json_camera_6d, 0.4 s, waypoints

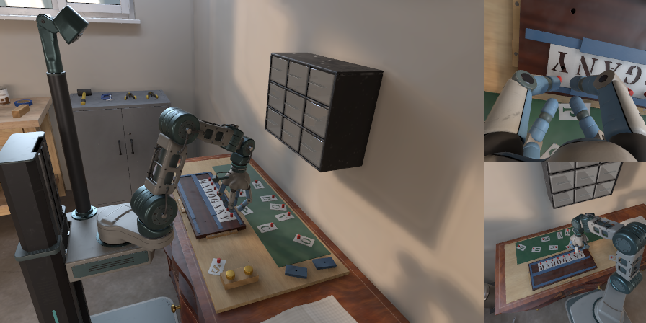R -37 175 1263, -14 90 40, 21 -37 91, 27, tips 0 -23 158, 23 0 157, 0 23 157, -29 0 158. Base. Camera 775, 4 -90 -43
{"arm": {"position": [-0.037, 0.175, 1.263], "rotation": [-0.967, -0.214, 0.137, 0.210, -0.368, 0.906], "gripper": 0.027, "thumb": [0.000, -0.023, 0.158], "index": [0.023, 0.000, 0.157], "middle": [0.000, 0.023, 0.157], "ring": [-0.029, 0.000, 0.158]}, "base": [0.000, 0.000, 0.000]}

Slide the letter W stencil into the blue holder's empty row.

{"arm": {"position": [-0.024, 0.143, 1.321], "rotation": [-0.565, -0.402, 0.720, 0.815, -0.139, 0.562], "gripper": 0.026, "thumb": [0.000, -0.022, 0.158], "index": [0.023, 0.000, 0.157], "middle": [0.000, 0.022, 0.157], "ring": [-0.023, 0.000, 0.158]}, "base": [0.000, 0.000, 0.000]}
